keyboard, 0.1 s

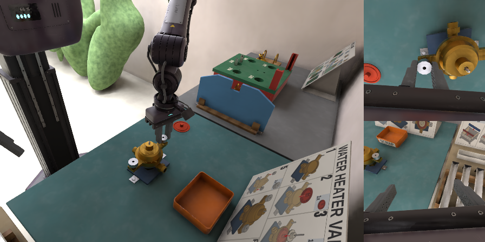R -327 355 253, 77 60 -20, -20 -5 -98, 110. L -10 458 502, 0 100 0, -76 0 -65, 25. Base. Camera 548, 7 61 79, 99 -11 0

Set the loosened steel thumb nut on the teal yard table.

L> q10 x25
